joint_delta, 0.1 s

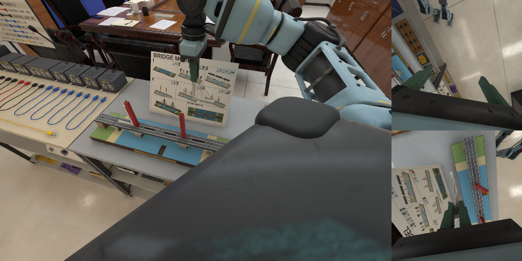R joints 107 54 -74 95 92 -107 8, 493 -331 1109, -1 -1 -100, -56 83 0, 11. L joints 127 65 -81 121 -68 109 -119, 358 303 1182, 0 0 -100, 0 100 0, 110. Torso joints 478. Base. Head -38 51. Camera 123 -47 1394, 50 -39 -78, -61 -79 0

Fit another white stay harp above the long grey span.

R556408445436521518529489 L503500502500502501501500 T498 B500500500
